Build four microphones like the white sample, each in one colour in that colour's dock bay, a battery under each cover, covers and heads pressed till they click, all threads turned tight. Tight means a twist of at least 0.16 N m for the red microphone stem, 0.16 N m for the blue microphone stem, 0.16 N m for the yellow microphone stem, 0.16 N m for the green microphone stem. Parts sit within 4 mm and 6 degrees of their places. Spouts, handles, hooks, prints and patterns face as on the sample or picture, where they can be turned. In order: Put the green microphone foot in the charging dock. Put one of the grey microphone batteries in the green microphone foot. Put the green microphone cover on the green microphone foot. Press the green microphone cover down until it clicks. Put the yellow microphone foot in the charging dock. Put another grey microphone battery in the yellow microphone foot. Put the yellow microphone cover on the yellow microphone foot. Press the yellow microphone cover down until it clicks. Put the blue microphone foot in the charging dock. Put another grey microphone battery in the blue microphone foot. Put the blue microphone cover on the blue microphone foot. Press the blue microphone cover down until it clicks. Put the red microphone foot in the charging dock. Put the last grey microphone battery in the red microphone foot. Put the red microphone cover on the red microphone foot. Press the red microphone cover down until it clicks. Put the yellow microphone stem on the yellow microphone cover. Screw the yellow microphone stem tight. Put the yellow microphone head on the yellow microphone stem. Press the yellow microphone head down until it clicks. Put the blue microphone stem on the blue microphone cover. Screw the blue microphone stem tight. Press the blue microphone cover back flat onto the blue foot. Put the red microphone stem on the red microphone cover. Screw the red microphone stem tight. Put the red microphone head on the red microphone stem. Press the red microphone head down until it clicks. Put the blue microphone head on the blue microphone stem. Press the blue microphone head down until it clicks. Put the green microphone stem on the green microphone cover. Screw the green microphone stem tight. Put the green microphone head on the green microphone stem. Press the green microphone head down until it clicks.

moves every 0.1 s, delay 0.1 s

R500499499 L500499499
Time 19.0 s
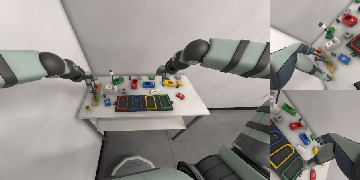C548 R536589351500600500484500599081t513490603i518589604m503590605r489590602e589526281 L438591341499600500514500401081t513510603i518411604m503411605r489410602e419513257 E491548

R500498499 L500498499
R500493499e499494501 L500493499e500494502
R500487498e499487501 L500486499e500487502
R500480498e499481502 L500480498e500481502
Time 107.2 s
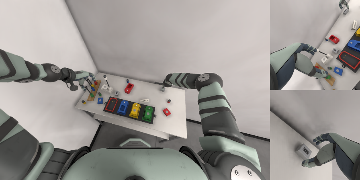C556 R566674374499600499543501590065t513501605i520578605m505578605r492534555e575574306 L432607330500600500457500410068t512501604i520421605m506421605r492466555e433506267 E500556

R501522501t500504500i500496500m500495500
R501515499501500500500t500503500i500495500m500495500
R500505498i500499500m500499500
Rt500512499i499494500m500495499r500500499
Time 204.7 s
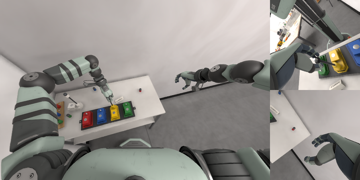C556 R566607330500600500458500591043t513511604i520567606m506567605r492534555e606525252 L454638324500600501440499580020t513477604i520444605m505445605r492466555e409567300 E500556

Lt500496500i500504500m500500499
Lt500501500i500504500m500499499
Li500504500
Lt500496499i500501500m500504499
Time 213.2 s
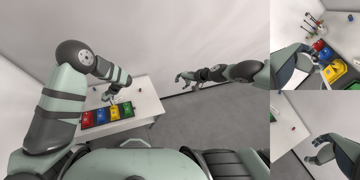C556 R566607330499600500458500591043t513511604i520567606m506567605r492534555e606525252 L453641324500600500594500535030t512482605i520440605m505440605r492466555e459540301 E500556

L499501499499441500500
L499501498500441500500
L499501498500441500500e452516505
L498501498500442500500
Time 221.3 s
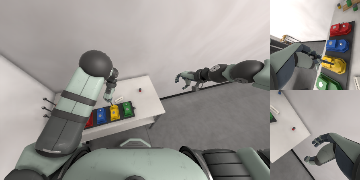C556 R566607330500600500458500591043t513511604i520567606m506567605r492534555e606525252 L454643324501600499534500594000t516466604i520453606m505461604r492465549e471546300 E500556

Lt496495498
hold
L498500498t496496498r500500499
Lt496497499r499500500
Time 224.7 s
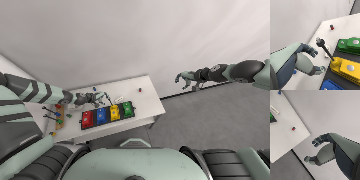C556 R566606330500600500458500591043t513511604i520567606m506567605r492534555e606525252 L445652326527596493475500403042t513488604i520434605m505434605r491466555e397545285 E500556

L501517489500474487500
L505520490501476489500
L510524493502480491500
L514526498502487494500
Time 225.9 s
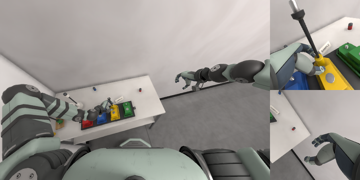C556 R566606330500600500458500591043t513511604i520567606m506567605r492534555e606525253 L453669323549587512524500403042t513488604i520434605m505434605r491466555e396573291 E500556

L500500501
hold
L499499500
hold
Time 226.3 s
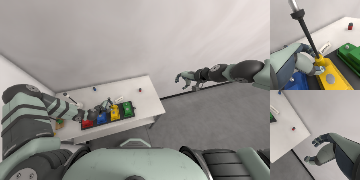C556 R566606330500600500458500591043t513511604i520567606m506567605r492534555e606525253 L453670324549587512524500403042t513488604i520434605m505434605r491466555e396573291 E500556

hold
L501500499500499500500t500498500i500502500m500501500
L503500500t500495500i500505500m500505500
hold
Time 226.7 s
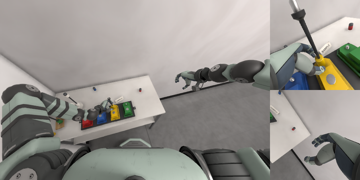C556 R566606330500600500458500591043t513511604i520567606m506567605r492534555e606525253 L453669324548587512524500403041t513488604i520434605m505434605r491466555e396573291 E500556

Lt500496500i500505500m500505500
Lt500496500i500505500m500505500
Li500505500m500505500
Lt500497500i500505500m500505500
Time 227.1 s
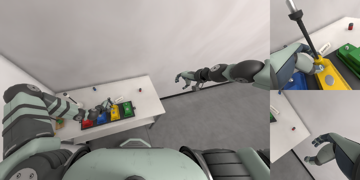C556 R566606330500600500458500591043t513511604i520567606m506567605r492534555e606525253 L454670324548587512525500403030t513483604i520440605m505440605r491466555e396573292 E500556

Lt500497500i500505500m501505500
Lt500497500i500505500m501505500
L500500499500502500500t500496500i500503500m500505500
L500500499500511500500t499500500i500501500m500501500
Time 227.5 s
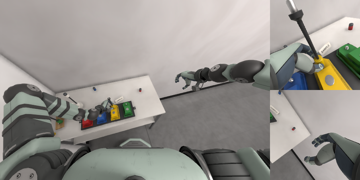C556 R566606330500600500458500591043t513511604i520567606m506567605r492534555e606525253 L454670324548587512525500403022t513480604i520445606m506445605r491466555e396573292 E500556

L500501500500522500500t500489498i499506498m499505498r500500499
L500501500500528500500t502478493i498512496m499510495r500500498
L500501501500529500500t503470488i498516494m499513493
L501500501500529500500t502472488m500513494r500500498
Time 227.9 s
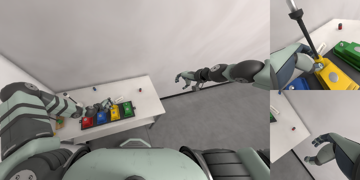C556 R566606330500600500458500591043t513511604i520567606m506567605r492534555e606525253 L454670325550587500499500400019t514478604i520446605m505447605r491466554e397570292 E500556

L501500500500529500500t501471488i498517494m500514494r500500498
L501500500500529500500r500500498
L501500500499529500500r500500498
L502500499499529500500t498471487m500513495r500500498
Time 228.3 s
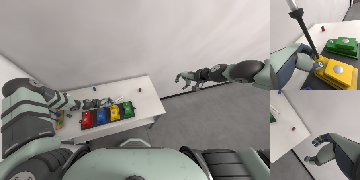C556 R566606330500600500458500591043t513511604i520567606m506567605r492534555e606525252 L454670325546587481460501408018t516477604i521447605m504448604r491466552e400567294 E500556

L502500498499526500500
L501500497499513500500t496470487r500499498
L500500495499499500500
L500500495
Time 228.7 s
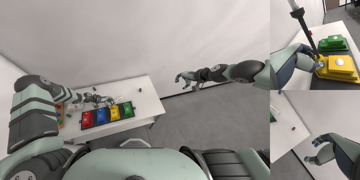C557 R566606330500600500458500591043t513511604i520567606m506567605r492534555e606525252 L454670325537587467433501426017t518478605i521447605m504449604r491466550e405568298 E500556

Lt495470487r500499498
L501500496499500500500
hold
hold
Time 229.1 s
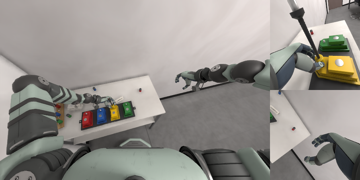C556 R566606330500600500458500591043t513511604i520567606m506567605r492534555e606525252 L454670325539587469437501423018t517477605i521446605m504449604r491465547e405568297 E500556

Lt496477492i497513496m501509497r500499500
Lt498492498i499504499m500503499r500499500
Lt500501500i500499500m500499500r500500501
Lr500501500
Lt500501500m500499500
Lt500501500i500500499m500499500
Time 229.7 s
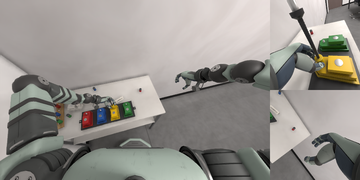C556 R566606330500600500458500591043t513511604i520567606m506567605r492534555e606525252 L454670325538587468436500423021t517479605i521444606m504447604r491465548e405568298 E500556

Lt500503500i500498500m500497500
Lt499506499i500493499m500493500r500501502
Lt498505500i499492500m501490501r500501505
Lt497503500i499495500r500501506
L500499499500498500500i499499500m501497500
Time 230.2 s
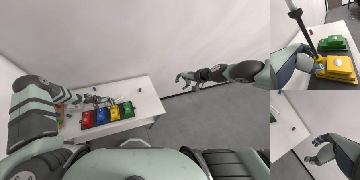C556 R566606330500600500458500591043t513511604i520567606m506567605r492534555e606525252 L454670325539586468436500423031t516483604i521439605m504440605r491466549e405568298 E500556

L499499499500490500500t498500500m501500500r500500504
L499499498501481500500e486499490
L499499497501470500500
L498499496500462500500
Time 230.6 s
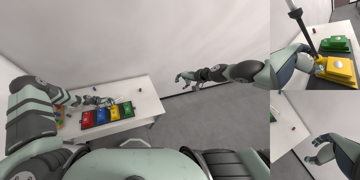C556 R566607330500600500458500591043t513511604i520567606m506567605r492534555e606525252 L454670325542587473447500415035t513484604i520437605m505437605r491466555e402567296 E500556

L499498495500458500500
L500498495500459500500
L500499496501465500500
L499499498501474500500
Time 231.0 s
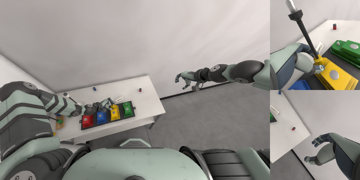C556 R566607330500600500458500591043t513511604i520567606m506567605r492534555e606525253 L454670324550587500500499400035t513484604i520437605m505437605r491466555e396570292 E500556

L499500498500485500500
hold
hold
L500499500
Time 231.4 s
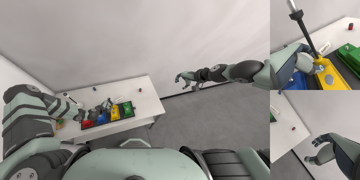C556 R566607330500600500458500591043t513511604i520567606m506567605r492534555e606525253 L454670324549587512525499403035t513484604i520437605m505437605r491466555e396573291 E500556

hold
Lt499498500i500501500m500502500
Lt499495500i500505500m500505500
hold
Lt500495500i500505500m500505500
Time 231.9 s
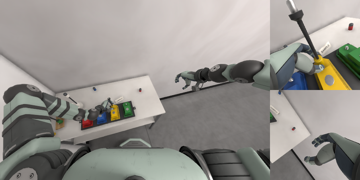C556 R566607330500600500458500591043t513511604i520567606m506567605r492534555e606525253 L454670324549587512525499403029t512482604i520440605m505440605r491466555e396573291 E500556

Lt500496500i500505500m500505500
Lt500496500i500505500m500505500
Lt500501500i500505500m500505500
Lt501495499i499502499m500502499
Lt502483495i499507498m499507497r500500498
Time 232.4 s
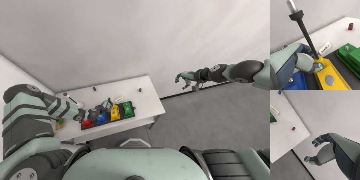C556 R566607330500600500458500591043t513511604i520567606m506567605r492534555e606525253 L454670324549587512525500403021t512479605i520446606m505446606r491466555e396573291 E500556

Lt503471489i498511495m499511494
L500500498500502500500t503470487i498514495m499513494r500500497
L500500500501511500500t503470488i498515495m500514494
L500501501501521501500t503471488r500500498
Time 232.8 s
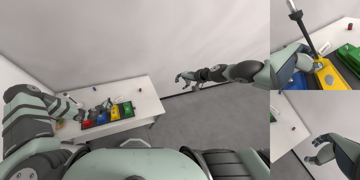C556 R566607330500600500458500591043t513511604i520567606m506567605r492534555e606525253 L454670324549587511522500403018t513476604i520446605m504446605r491466553e396573292 E500556

L500501501500526501500r500500498
L500500501500527500500r500500498
L500500500500527500500
L501500500500527500500t497470487r500499498
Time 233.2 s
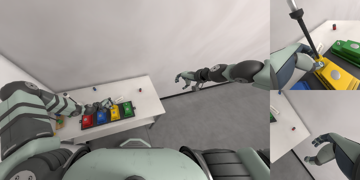C556 R566607330500600500458500591043t513511604i520567606m506567605r492534555e606525253 L454670325549587494487501401018t518477605i520446605m505447604r491466550e397569292 E500556

L502500499499527500500
L502499499499525500500t494470487m500511496r500499498
L502499498499513500500
L501499496499499499500t491470486r500499498
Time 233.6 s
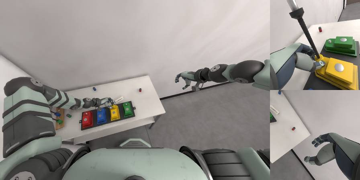C556 R566607330500600500458500591043t513511604i520567606m506567605r492534555e606525252 L454670325544587478454501411017t521477605i520446605m505448604r491465548e401567295 E500556

L501499495499495499500
Lt490469486m500510496
Lt489470486
hold
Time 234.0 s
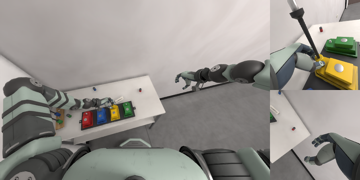C556 R566607330500600500458500591043t513511604i520567606m506567605r492534555e606525252 L454670325546587481459501409018t520477605i520446605m505448604r491464547e400568294 E500556

L502500496499500500500t495477491i499511496m500508497
L502499496499492500500t500492498i499504499m500503499
L501498496499485499500t505501500i500501500m500501500
L499496497500488499500t504502500i499500500m500500499
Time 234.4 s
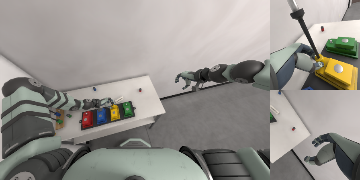C556 R566607330500600500458500591043t513511604i520567606m506567605r492534555e607525252 L454670325547587483466500406019t515476604i520444605m505446605r491464547e400567294 E500556

L497494498m500500499
L494490501t502501500i500500499m500499499
L490488502t501503500i500498499m500497500
L483484504t499507500i500494500m500493501r500501502e489486488
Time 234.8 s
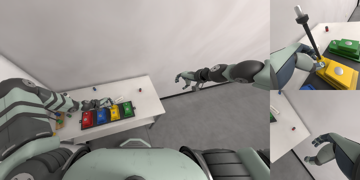C556 R566607330500600500458500591043t513511604i520567606m506567605r492534555e606525253 L452667325548587487473501404022t519479605i520443605m505446604r491464547e397566292 E500556

L478481505t496509500i500491500m500489501r500502505
L473477506t495508500i500492500m500490501r500502506
L472474506500499500500t495504500r500501505
L474475502500496502500i500498500r500500504
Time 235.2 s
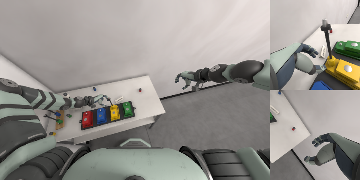C556 R566607330500600500458500591043t513511604i520567606m506567605r492534555e606525253 L443659328548587487473501404040t515487605i520435605m505435605r491466552e393559287 E500556

L475477496501493504500
L471475491501489506500r500500502
L465473489501487507500
L467481490501487507500
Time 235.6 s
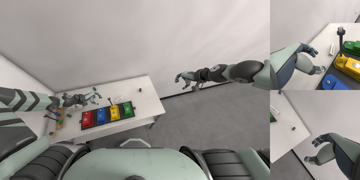C556 R566607330500600500458500591043t513511604i520567606m506567605r492534555e606525252 L431649326544589493484501401042t513488605i520433605m505434605r491466555e389549277 E500556

L474494492501490506500
L486500496500494504500
hold
L500500500
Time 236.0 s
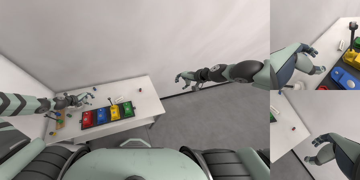C556 R566607331500600500458500591043t513511604i520567606m506567605r492534555e606525253 L422647325538592499496501400042t513488605i520433605m505434605r491466555e387542271 E500556

hold
hold
hold
L501499498
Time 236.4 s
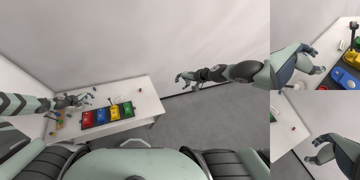C556 R566607330500600500458500591043t513511604i520567606m506567605r492534555e606525253 L422647325538593499496500400042t513488605i520433605m505434605r491466555e387542271 E500556

hold
L501499499
hold
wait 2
B500500505
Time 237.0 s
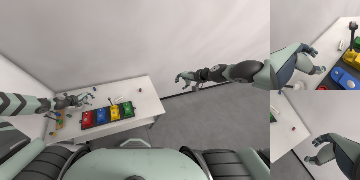C556 R566607331500600500458500591043t513511604i520567606m506567605r492534555e606525253 L422647324538592499496500400042t513488605i520433605m505434605r491466555e387542271 E500556

B500500518
B501499536
B502499552
B502499562
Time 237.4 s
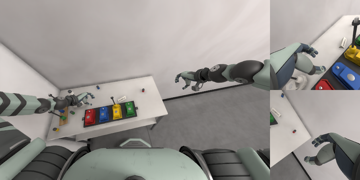C556 R566607331499600500458500591043t513511604i520567606m506567605r492534555e607525251 L422646325538593499496500400042t513488605i520433605m505434605r491466555e388542273 E500556

B501499563
B501499556
B501500542
B501500523
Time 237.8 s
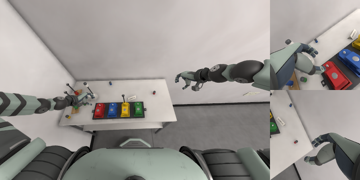C556 R566607330500600500458500591043t513511604i520567606m506567605r492534555e607525251 L422647324538592499496500400042t513488605i520433605m505434605r491466555e389542272 E500556

hold
hold
hold
hold
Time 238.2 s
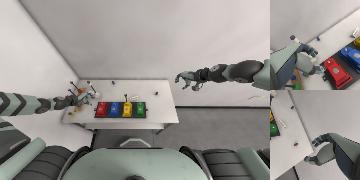C556 R566607330500600500458500591043t513511604i520567606m506567605r492534555e606525253 L422647324538592499496500400042t513488605i520433605m505434605r491466555e387542270 E500556

hold
L498500497500499500500
L490503490500496502500t499498500m500501500
L480507481500491505500t500490499i500504500m500504499r500500499
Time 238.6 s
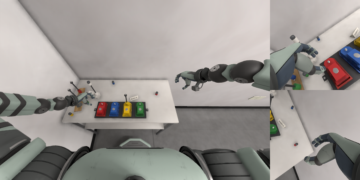C556 R566607330500600500458500591043t513511604i520567606m506567605r492534555e606525253 L422647324538593499497500400042t513488605i520433605m505434605r491466555e387542270 E500556

L468512472500486508500t499499500i500501500m500501500r501500500
L458516467499483509500t500494499i500503500m500503500r501500500
L451519469498481510500t500503500i500500501m500499500r500500501
L447520476497480511500i500501500
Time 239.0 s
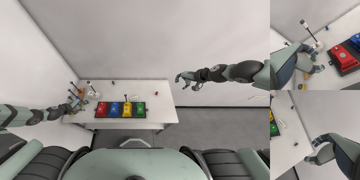C556 R566607331500600500458500591043t513511604i520567606m506567605r492534555e606525253 L407653313527596505518500402034t513483604i520436605m505436605r492466555e384543265 E500556

L444520486496480511500
L443521495496480510500
L444522504495481509500i500499500e495518504
L447523509495481509500
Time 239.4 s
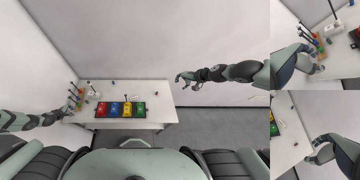C556 R566607331500600500458500591043t513511604i520567606m506567605r492534555e606525253 L383662309511599505545499411037t513485604i520436605m505435605r492466556e382547264 E500556

L458522509495484508500
L472520507496488506500
L486512504498493503500
hold
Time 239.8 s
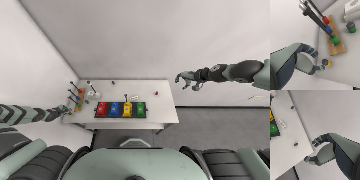C556 R566606331500600500458500591043t513511604i520567606m506567605r492534555e607525253 L367671313501600500562499422038t513485604i520436605m505435605r492466556e381556267 E500556

hold
hold
L501499499
hold
